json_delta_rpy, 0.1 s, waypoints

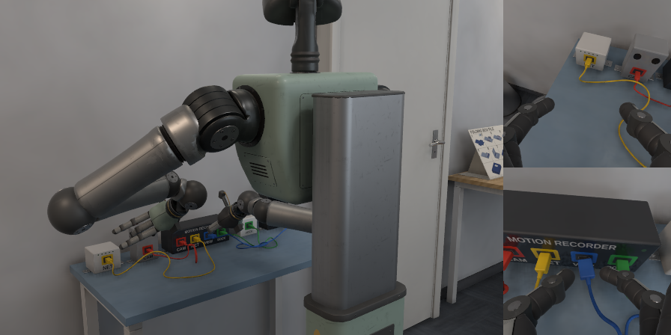R 655 -130 854, 81 3 -58, 12 -99 11, 26, tips 0 -23 145, 23 98 134, 0 21 146, -23 100 131. L 498 206 956, 78 22 -58, 26 -97 -2, 71, tips 0 45 145, 23 -102 129, 0 -43 147, -23 -103 129. Base. Camera -818 795 1423, 79 -58 -20, -59 -80 -1

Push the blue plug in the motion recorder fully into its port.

{"right": {"position": {"x": 1.6, "y": 0.0, "z": -3.8}, "rotation": {"roll": -0.5, "pitch": -0.1, "yaw": 0.4}, "thumb": {"thumb_x": 0.0, "thumb_y": -0.4, "thumb_z": 0.1}, "index": {"index_x": 0.0, "index_y": 6.3, "index_z": -6.3}, "middle": {"middle_x": 0.0, "middle_y": 1.0, "middle_z": 0.3}, "ring": {"ring_x": 0.0, "ring_y": 2.7, "ring_z": -1.6}}, "left": {"position": {"x": 0.6, "y": -0.7, "z": -0.3}, "thumb": {"thumb_x": 0.0, "thumb_y": 0.6, "thumb_z": -0.7}, "index": {"index_x": 0.0, "index_y": 0.4, "index_z": -0.3}, "middle": {"middle_x": 0.0, "middle_y": 0.1, "middle_z": -0.2}, "ring": {"ring_x": 0.0, "ring_y": -0.1, "ring_z": -0.1}}, "base": {"forward": -0.1, "left": 0.0, "turn_left": 0.0}}
